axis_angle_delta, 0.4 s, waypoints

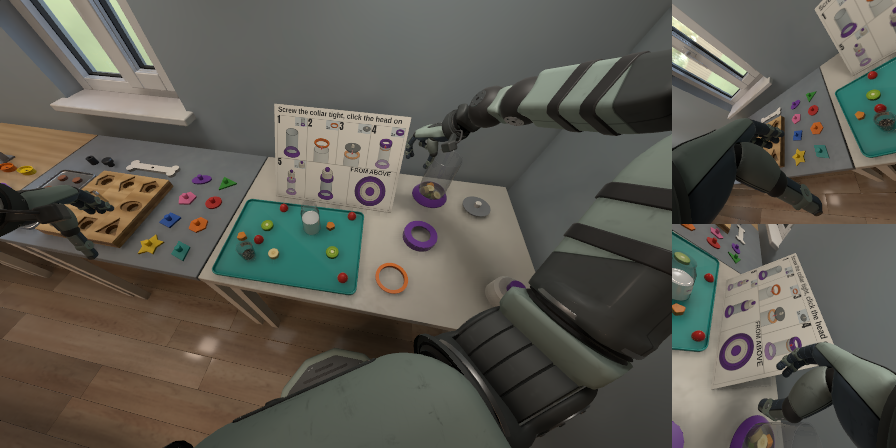R 514 -406 222, 0 0 -100, 96 27 0, 42, tips 13 12 104, 20 67 106, 5 66 105, -8 34 55. L 462 279 300, 0 -1 -100, -100 0 0, 81, tips 13 10 103, 18 -89 104, 3 -89 105, -11 -90 102. Base. Head -20 54. Camera 122 -25 612, 55 -20 -81, -34 -94 0

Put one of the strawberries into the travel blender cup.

right position: -1.8 14.7 -0.6; rotation: 0.04 0.04 1.00 7.3; gripper: 4.2; thumb: 0.0 0.0 0.0; index: 0.0 -0.1 0.0; middle: 0.0 0.0 0.0; ring: 0.0 0.0 0.1
left position: 0.0 0.0 0.0
base: 0.0 0.0 0.0
